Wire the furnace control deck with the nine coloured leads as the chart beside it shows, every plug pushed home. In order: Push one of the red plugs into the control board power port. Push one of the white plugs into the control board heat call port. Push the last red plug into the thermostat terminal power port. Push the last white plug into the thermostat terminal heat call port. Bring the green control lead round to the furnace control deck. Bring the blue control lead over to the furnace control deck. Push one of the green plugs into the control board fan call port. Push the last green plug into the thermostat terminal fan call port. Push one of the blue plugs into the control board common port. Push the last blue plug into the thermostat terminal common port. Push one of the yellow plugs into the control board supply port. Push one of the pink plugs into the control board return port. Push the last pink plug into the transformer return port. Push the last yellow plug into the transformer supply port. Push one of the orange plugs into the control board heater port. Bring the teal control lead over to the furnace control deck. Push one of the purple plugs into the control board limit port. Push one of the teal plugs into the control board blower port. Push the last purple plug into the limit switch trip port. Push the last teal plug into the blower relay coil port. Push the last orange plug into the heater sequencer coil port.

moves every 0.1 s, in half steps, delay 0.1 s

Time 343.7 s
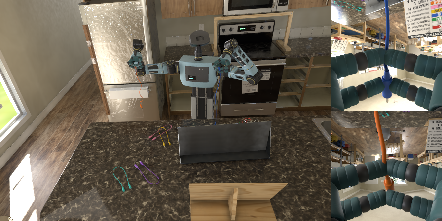C532 R432660656494558419600500493000t519496608i519505608m481504605r481494605e428695737 L574659612454557432582500443000t519504607i519494610m481490607r481510607e645688646

hold
hold
hold
hold
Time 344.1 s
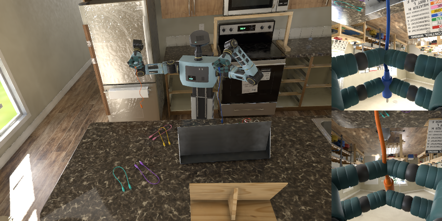C532 R432660656494558419600500493000t519496608i519505608m481504605r481494605e428695737 L574659612454557432582500443000t519504607i519494610m481490607r481510607e645688646

hold
hold
hold
hold
